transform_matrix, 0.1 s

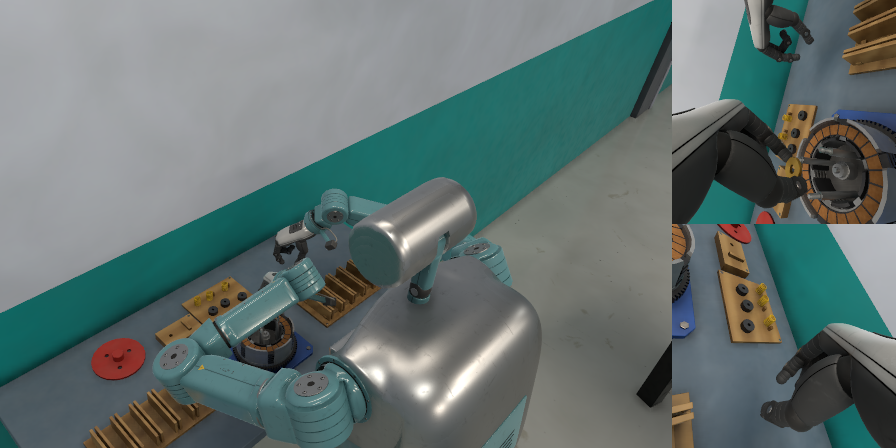R 562 -166 94, 6 -7 -100, 76 65 0, 14, tips 15 26 125, 16 67 125, 6 43 74. L 432 33 147, 17 29 -94, -87 48 -1, 12, tips 15 -27 124, 15 -64 126, 6 -44 70. Base. Camera -261 653 1142, 50 -61 -62, -72 -69 9
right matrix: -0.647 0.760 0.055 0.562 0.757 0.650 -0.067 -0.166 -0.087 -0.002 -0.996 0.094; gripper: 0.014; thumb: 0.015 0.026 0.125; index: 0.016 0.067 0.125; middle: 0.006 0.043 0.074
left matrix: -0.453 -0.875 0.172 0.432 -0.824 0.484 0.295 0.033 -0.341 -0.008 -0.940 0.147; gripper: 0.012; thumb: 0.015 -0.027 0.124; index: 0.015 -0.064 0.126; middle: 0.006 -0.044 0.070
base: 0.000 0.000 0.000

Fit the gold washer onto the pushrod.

right index: 0.015 0.068 0.126
left matrix: -0.446 -0.880 0.164 0.430 -0.827 0.475 0.300 0.031 -0.342 -0.002 -0.940 0.144; gripper: 0.000; thumb: 0.015 -0.030 0.124; index: 0.015 -0.061 0.126
